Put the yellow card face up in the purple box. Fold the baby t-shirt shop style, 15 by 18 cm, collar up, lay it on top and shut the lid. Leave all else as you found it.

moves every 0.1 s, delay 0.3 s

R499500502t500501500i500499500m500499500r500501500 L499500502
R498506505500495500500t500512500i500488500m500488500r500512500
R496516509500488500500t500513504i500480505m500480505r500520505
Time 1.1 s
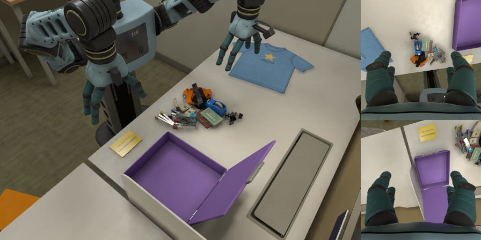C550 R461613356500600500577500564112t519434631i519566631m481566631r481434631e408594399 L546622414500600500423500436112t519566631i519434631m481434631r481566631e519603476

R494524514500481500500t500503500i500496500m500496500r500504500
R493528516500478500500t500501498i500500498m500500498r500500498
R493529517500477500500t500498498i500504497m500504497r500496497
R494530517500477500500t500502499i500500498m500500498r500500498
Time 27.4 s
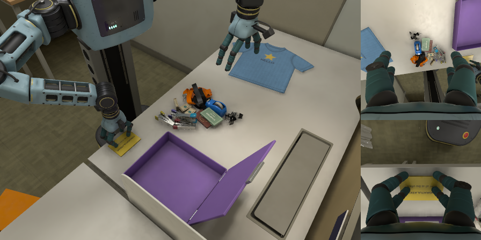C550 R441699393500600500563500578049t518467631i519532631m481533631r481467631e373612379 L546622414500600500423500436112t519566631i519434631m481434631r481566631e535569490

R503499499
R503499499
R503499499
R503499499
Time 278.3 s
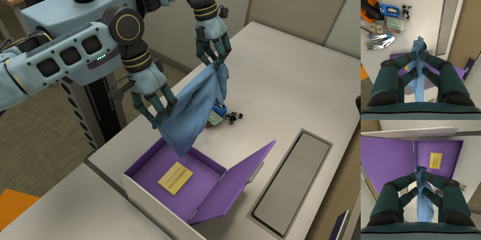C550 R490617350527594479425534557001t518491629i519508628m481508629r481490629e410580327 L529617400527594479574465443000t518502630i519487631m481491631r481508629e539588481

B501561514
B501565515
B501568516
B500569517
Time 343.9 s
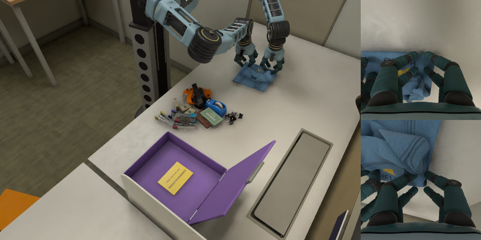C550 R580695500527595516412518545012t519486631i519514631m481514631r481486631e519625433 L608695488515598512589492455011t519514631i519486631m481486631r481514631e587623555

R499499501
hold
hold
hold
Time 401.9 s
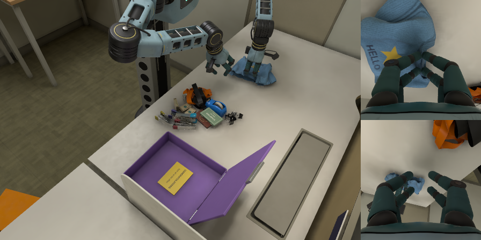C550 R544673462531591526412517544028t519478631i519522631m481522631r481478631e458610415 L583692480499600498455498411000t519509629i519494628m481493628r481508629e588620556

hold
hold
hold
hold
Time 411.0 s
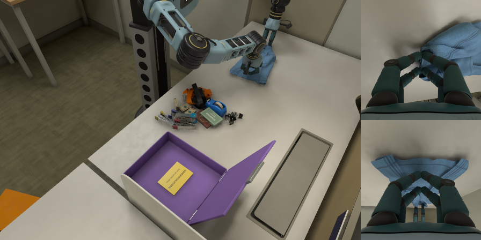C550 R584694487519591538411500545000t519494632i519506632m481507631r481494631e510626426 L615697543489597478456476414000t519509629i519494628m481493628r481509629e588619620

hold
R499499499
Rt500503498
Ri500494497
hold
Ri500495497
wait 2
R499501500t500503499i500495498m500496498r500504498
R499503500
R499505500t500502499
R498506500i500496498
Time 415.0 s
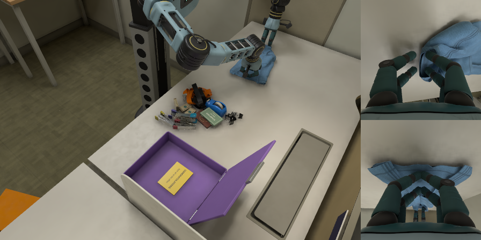C550 R584698487519591538411500545000t518495631i519505631m481506630r481496631e510628427 L615697543489597478456476414017t519516631i519484631m481484631r481516631e588618620

L499499500
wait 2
L501502503505500497500
L502504506510500495500
L504504509512500494500
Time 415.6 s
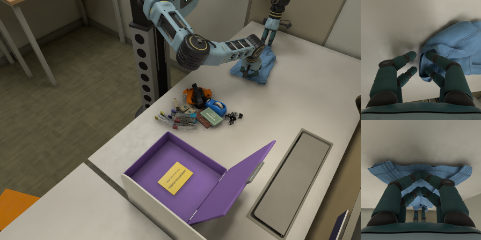C550 R584698487519591538411500545000t518495631i519505631m481506630r481496631e510628427 L614697543489597478456476414017t519516631i519484631m481484631r481516631e588619619

L505502511511500494500
L505501512509500495500
R499500500 L505501513508500496500
L506501513506500497500
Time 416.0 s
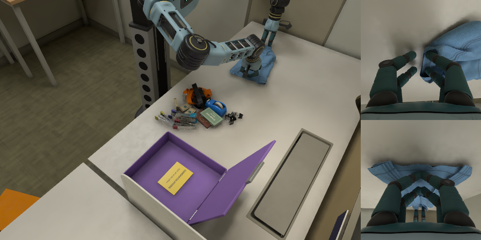C550 R584698487519591538411500546000t518495631i519505631m481506630r481496631e510628427 L616698545494599488455487412017t519516631i519483631m481484631r481516631e589618618

L506500514504500498500
L506500515503500498500
L506498515503500498500
L505490512504500498500
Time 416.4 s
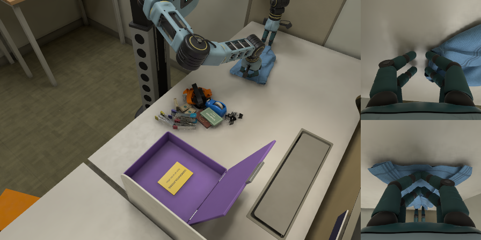C550 R584698487519591538411500545000t518495631i519505631m481506630r481496631e510628427 L618698550498600497455496411017t519516631i519483631m481484631r481516631e589618617

L504480508504500498500t500502500i500498500m500498500r500502500
L499467497502500499500
L495460487499500500500i500499500
L494468486498500501500
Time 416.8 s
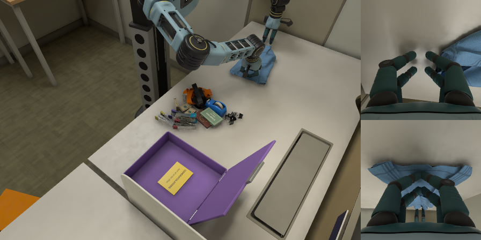C550 R584698487519591538411500545000t518495631i519505631m481506630r481496631e510628427 L620697554500600501455501411017t519516631i519483631m481484631r481516631e589617619

L496482491
hold
hold
hold
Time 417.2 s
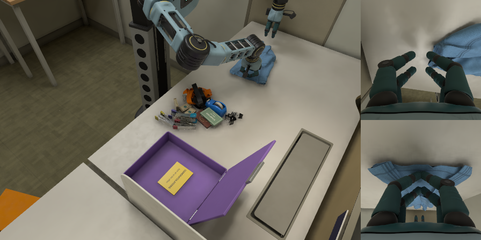C550 R584698487519591538411500545000t518495631i519505631m481506630r481496631e510628427 L619686551501600500455501411020t519518631i519482631m481482631r481518631e589614620

L496499492500493501500t500506500i500494500m500493500r500506500
L493499483499485502500t500512500i500488500m500488500r500512500
L491500477499480503500m500489500
L490500475499478504500
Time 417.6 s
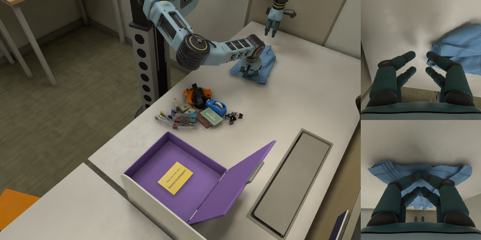C550 R584698487519591538411500545000t518495631i519505631m481506630r481496631e510628427 L619685551500600500455500411020t519518631i519482631m481482631r481518631e589613619

L490500476499478504500e508502481
L489499476499478504500e507500483
L490499476499478503500
L490499475498479503500
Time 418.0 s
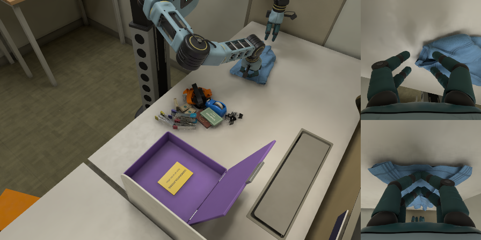C550 R584698487519591538411500546000t518495631i519505631m481506630r481496631e510628427 L617685543496600499477498403043t519530631i519471631m481471631r481529631e591615615

L490500475498479503500
L490500475498478504500
L490499475499478504500
L490499476499478504500
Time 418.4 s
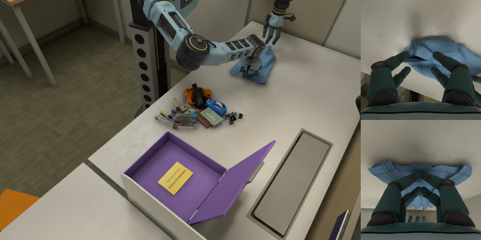C550 R584698487519591538411500546000t518495631i519505631m481506630r481496631e510628427 L613685535493600496502496400044t519530631i519470631m481470631r481530631e593615609

L490499476499478503500
L490500476498479503500
L490500476498479503500
L490500476498478504500
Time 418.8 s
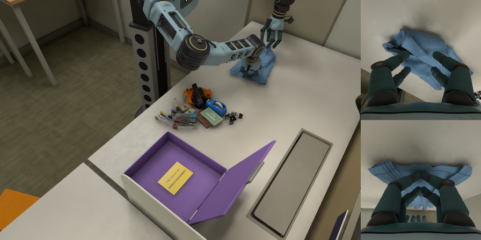C550 R584698487519591538411500546000t518495631i519505631m481506630r481496631e510628427 L610685526490599493528496404044t519530631i519470631m481470631r481530631e595616604

L490499476499478504500
L490499476499478504500
L490499476499479503500
L490500476498478503500
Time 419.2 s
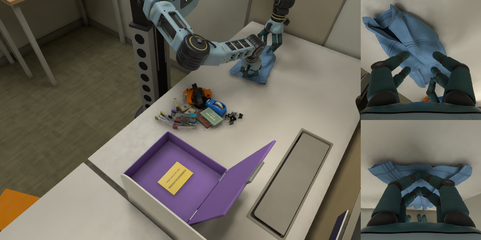C550 R584698487519591538411500546000t518495631i519505631m481506630r481496631e510628427 L607685518488599488552496415044t519530631i519470631m481470631r481530631e595618599

L490500476498478503500
L489500476498478504500
L490499476499479504500
L490499477499480503500
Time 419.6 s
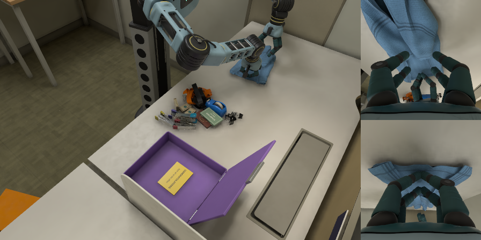C550 R584698487519591538411500546000t518495631i519505631m481506630r481496631e510628427 L604685509488598484573497431044t519530631i519470631m481470631r481530631e596619593

L493499484499486502500
L496499492499492501500
hold
hold
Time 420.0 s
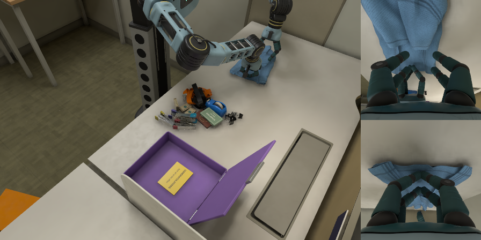C550 R584698487519591538411500546000t518495631i519505631m481506630r481496631e510628427 L601685501488597480587500451044t519530631i519470631m481470631r481530631e596621588

L499500501
hold
hold
hold
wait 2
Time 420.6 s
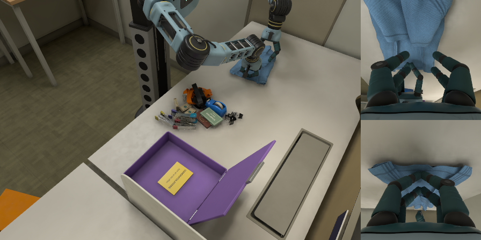C550 R584698487519591538411500546000t518495631i519505631m481506630r481496631e510628427 L600685500489597478589500455044t519530631i519470631m481470631r481530631e596621587

L499507501500500499500t500502500i500498500m500498500r500502500
L498515501499500498500
L497521502499500497500
L496522502
L496522501499500497500e498507499
L497521501498500497500e498507500
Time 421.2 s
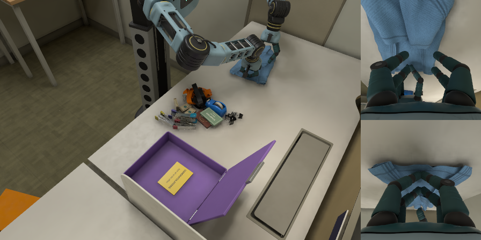C550 R584698487519591538411500545000t518495631i519505631m481506630r481496631e510628427 L600688500490597478589499455047t519532631i519469631m481469631r481531631e596622587

L498515501e499504500
L499507501499500499500
hold
Lt500495500i500505500m500505500r500495500
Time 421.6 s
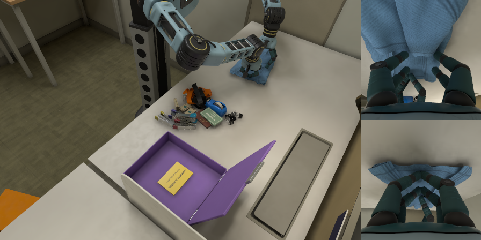C550 R584698487519591538411500546000t518495631i519505631m481506630r481496631e510628427 L599696500493597477589496455047t519532631i519468631m481469631r481532631e595625587

L499499500
Lt500495500i500505500m500505500r500495500
Lt500495500i500505500m500505500r500495500
Lt500495500i500505500m500505500r500495500
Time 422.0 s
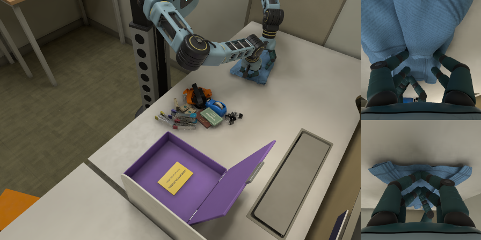C550 R584698487519591538411500545000t518495631i519505631m481506630r481496631e510628427 L599697501493597476589495455043t519530631i519470631m481470631r481530631e595625587

Lt500495500i500505500m500505500r500495500
Lt500495500i500505500m500505500r500495500
Lt500495500i500505500m500505500r500495500
Lt500495500i500505500m500505500r500495500
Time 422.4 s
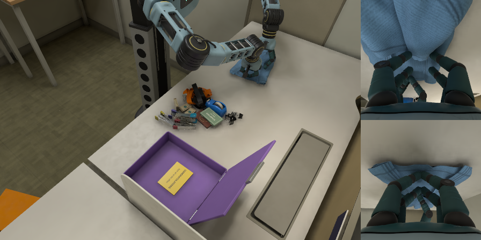C550 R584698487519591538411500545000t518495631i519505631m481506630r481496631e510628427 L599697500493597476589495455031t519523631i519476631m481476631r481524631e595625587

Lt500495500i500505500m500505500r500495500
Lt500495500i500505500m500505500r500495500
Lt500495500i500505500m500505500r500495500
Lt500495500i500505500m500505500r500495500
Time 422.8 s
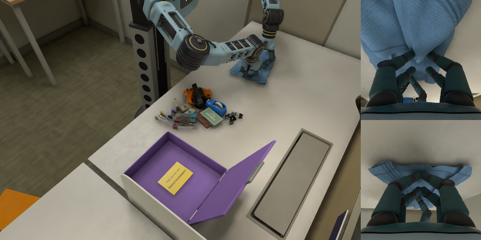C550 R584698487519591538411500545000t518495631i519505631m481506630r481496631e510628427 L599697500493597476589495455020t519517631i519482631m481482631r481518631e595625587

Lt500495500i500505500m500505500r500495500
Lt500495500i500505500m500505500r500495500
Lt500495500i500505500m500505500r500495500
Lt500495500i500505500m500505500r500495500
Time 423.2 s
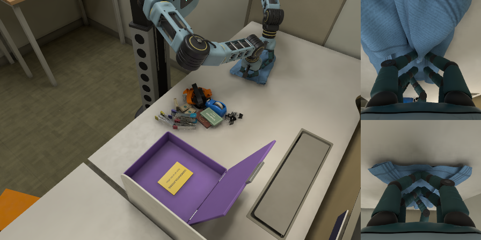C550 R584698487519591538411500545000t518495631i519505631m481506630r481496631e510628427 L599697500493597476589495455008t519511631i519487631m481487631r481513631e595625587

Lt500494500i500506500m500505500r500495500
Lt500493499i500507499m500505500r500495500
Lt500498499i500503499m500506500r500494500
Lm500507499r500493499
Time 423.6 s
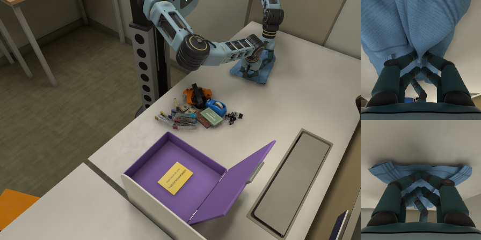C550 R584698487519591538411500545000t518495631i519505631m481506630r481496631e510628427 L599697500493597476589495455002t519508632i519489632m481493631r481507631e595625587

Lt500490496i500514494m500510495r500490495
Lt500484493i500522490m500518490r500482490
Lt500480490i500528485m500524485r500476485
hold
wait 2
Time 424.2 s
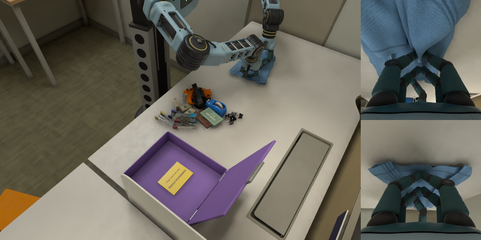C550 R584698487519591538411500545000t518495631i519505631m481506630r481496631e510628427 L599697500493597476589495455000t519506632i519489633m481495632r481505632e595625587

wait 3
L502484503502504499500
L506470506503508497500
L511464509505514496500
L515469511506517495500
L517473512507519495500
L518476513507520495500
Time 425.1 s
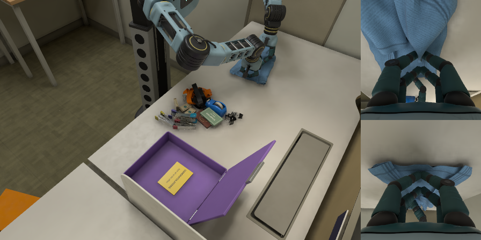C550 R584698487519591538411500545000t518495631i519505631m481506630r481496631e510628427 L600691502494597479586494450000t519506632i519489633m481495632r481505632e595623588

L520481513507519494500
L522486513506518494500
L523491513505517494500
L524492513505517494500
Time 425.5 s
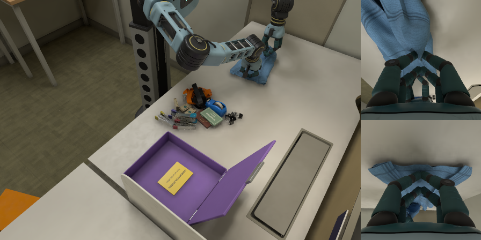C550 R584698487519591538411500545000t518495631i519505631m481506630r481496631e510628427 L607682506496599487573494432000t519506632i519489633m481495632r481505632e596617588

L524493513505517493500
L524493513505517493500
L523498512504516493500
L523503510503516492500
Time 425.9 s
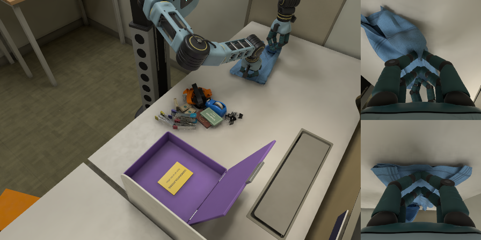C550 R584698487519591538411500545000t518495631i519505631m481506630r481496631e510628427 L615679510501600494557494418000t519506632i519489633m481495632r481505632e597614588

L522508509503515492500
L522509509503515492500
L522509509503515492500
L522510509503515492500
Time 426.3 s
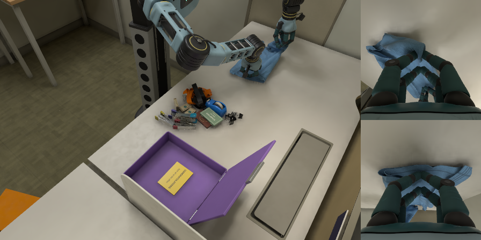C550 R584698487519591538411500546000t518495631i519505631m481506630r481496631e510628427 L623678514508600497539494408000t519506632i519489633m481495632r481505632e597612588

L521514507502514492500
L518520504501513491500
L517524502501512491500
L515524501501511491500
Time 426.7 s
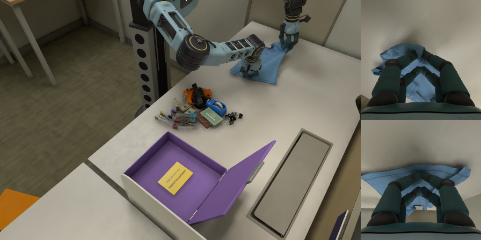C550 R584698487519591538411500545000t518495631i519505631m481506630r481496631e510628427 L631682517517599499522495402000t519506632i519489633m481495632r481505632e597613589

L510517501
L505509501
L501502501
hold
